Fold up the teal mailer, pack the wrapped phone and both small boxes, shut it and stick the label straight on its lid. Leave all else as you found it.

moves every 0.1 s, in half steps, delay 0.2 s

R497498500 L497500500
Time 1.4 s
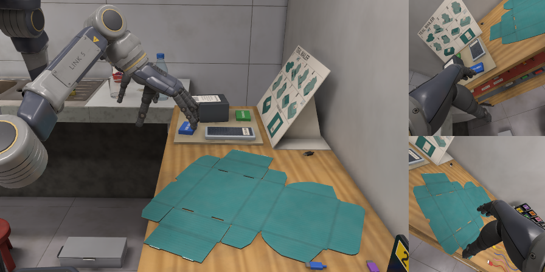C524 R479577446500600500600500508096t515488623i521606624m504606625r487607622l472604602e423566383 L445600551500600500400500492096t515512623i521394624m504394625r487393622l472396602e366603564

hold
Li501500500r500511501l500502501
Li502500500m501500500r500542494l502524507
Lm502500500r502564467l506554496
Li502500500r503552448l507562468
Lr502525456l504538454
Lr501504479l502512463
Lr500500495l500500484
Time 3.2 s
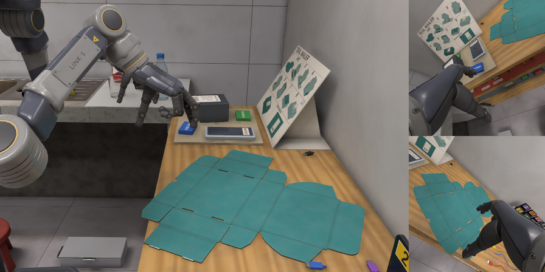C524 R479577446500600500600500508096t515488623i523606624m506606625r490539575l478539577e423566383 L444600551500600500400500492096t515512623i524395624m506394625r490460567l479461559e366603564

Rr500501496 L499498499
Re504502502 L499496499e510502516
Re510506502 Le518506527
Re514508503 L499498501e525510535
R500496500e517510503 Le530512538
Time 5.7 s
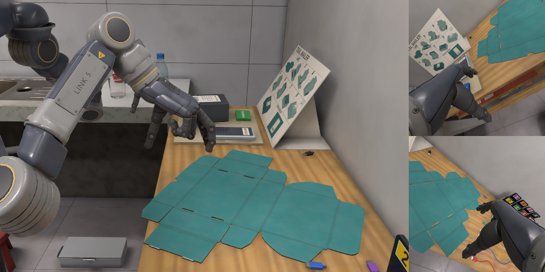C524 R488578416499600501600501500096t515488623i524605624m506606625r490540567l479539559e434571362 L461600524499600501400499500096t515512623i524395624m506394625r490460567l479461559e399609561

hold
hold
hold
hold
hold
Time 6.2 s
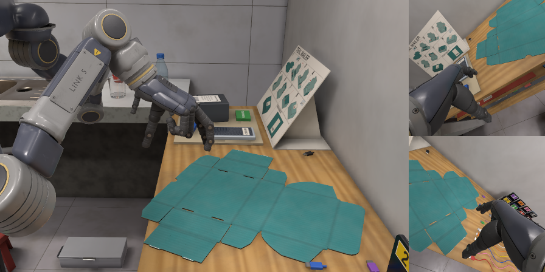C524 R487577417500600500600500500096t515488623i524605624m506606625r490540567l479539559e434571358 L461600524500600500400500500096t515512623i524395624m506394625r490460567l479461559e401609558

hold
hold
hold
R513510499501506501500t500502501i500496501m500498500e500490497 L523504495500504500500e508482517
R528522498501512504500t500510501i500486501m500489500e502480496 L548510490500506503500e521472525
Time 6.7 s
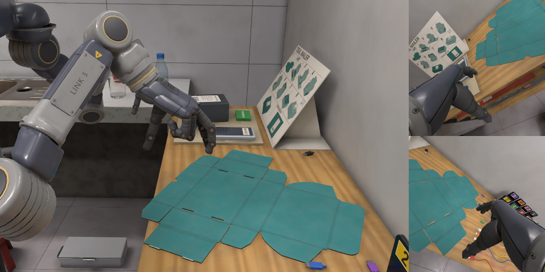C524 R487577416500600500600500500096t515488623i524605624m506606625r490540567l479539559e434571357 L461599523500600500400500500096t515512623i524395624m506394625r490460567l479461559e402609557

R538528497500516506500t500511501i500486501m500488500e508488503 L565514487501508504500e535474514
R544532497501516504500t500513501i500489500m500488500e512500513 L574514485500510503500e542478501
R545534495503518506500t500512500i500490500m500488500 L577514482500510503500
R544534497503518506500t500512500i500489500m500488500 L577514482500510503500
R544536497501518504500t500512500i500489500m500488500 L577516485500510503500
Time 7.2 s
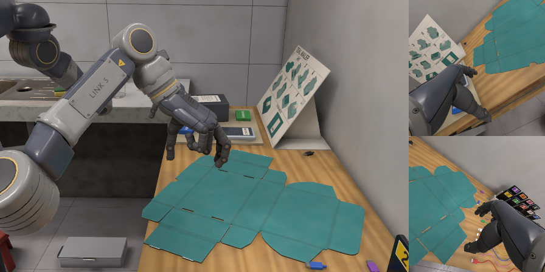C524 R497584415495600502599505488075t515501625i524590626m506593625r490540567l479539559e436569358 L477603520496600500400496507096t515512623i524395624m506394625r490460567l479461559e409603561

R543538495500518506500t500512500i500495500m500489500 L577516485501510501500
R538538497500516506500t500503500i500495500m500495500 L578514483501510501500
R537540498501514504500t500502500m500496500 L578514483500508503500
R535544497501514501500t500499500i500499500m500499500 L577516485500508503500
R533546497501512501500t500507499i500497499m500496499r500500498l500500499e509510519 L577518485501510501500
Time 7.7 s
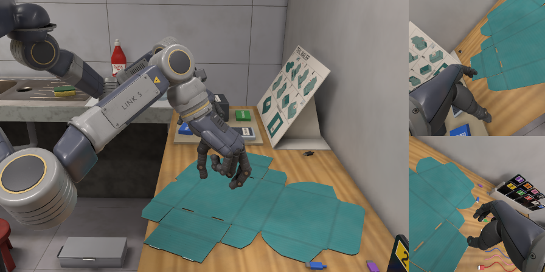C524 R509595414490599504595511472047t515516625i524577626m506577625r490540567l479539559e440571364 L499607515492600502402492517096t515512623i524395624m506394625r490460567l479461559e422597558

R530546496500510503500t500503500i500499500m500499500r500500499l500501500e508514520 L577520485501510501500
R528548498500508503500t500505499i500496499m500497499l500501500e508518523 L575520483499508501500
R524550499501508501500t500499500i500501500m500501500l500500501e505522523 L575524483499506501500
R521552499501506501500i500501500e504520518 L574526485500506500500
R520552498500506500500 L571530485500506500500
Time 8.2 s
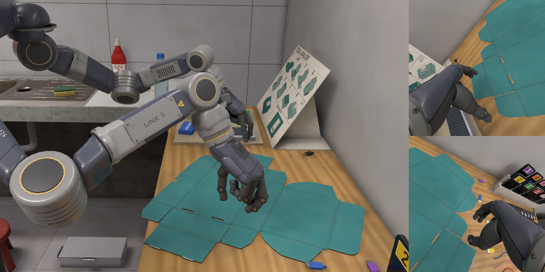C524 R518608413487599506592514462039t515520624i524573625m506574625r490540566l479540559e442575370 L520613511489599503404488524096t515512623i524395624m506394625r490460567l479461559e435589551

R520550498500506500500 L570530486500506500500
R516540499500504500500 L557524487
R510528499500502500500 L538516491501504499500
R504512499 L518508496
hold
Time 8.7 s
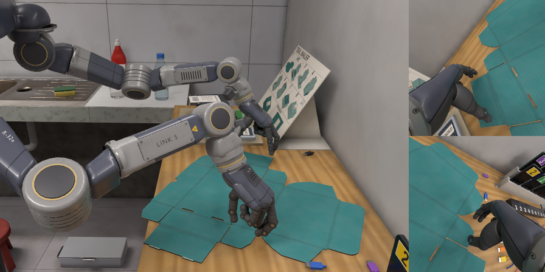C524 R523621413486599507589516458042t515518624i524575625m506575625r490540566l478539560e443580374 L538621507487599504405487529096t515512623i524395624m506394625r490460567l479461559e446581539

hold
hold
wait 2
R497498500
L496498498
hold
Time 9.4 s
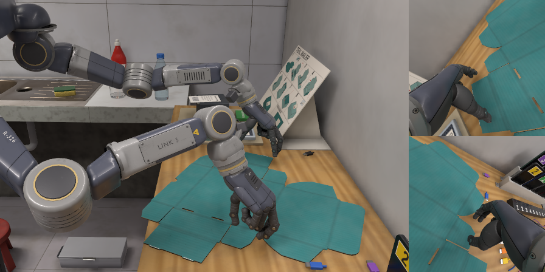C524 R524622413486599507589515458042t515518624i524575625m506575625r490540566l478539560e443580375 L540622507488599504405487530096t515512623i524395624m506394625r490460567l479461559e448579537

R497498500 L497498500
hold
R497498500
R497508500 L497508500
R497524500 L497524500
R497534500 L496534501
R497534503 L496532501
R493522504 L493522504
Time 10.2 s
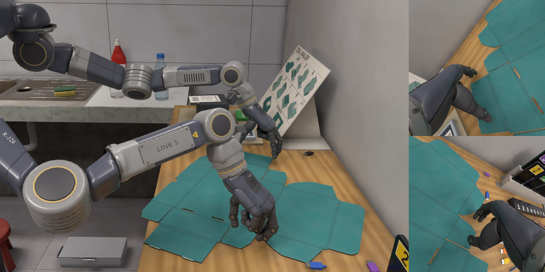C524 R524624413486599507589515458042t515518624i524575625m506575625r490540566l478539560e443582375 L540623507488599504405487530096t515512623i524395624m506394625r490460567l479461559e448580536

R486510505 L486508505500502500500
R484506507500498500500 L476504509
R490506507500494503500i500498500 L467504509500496503500
R494506508500488503500e503494500 L459504509500492503500
R495506513500484503500 L450504509501490501500m501503501
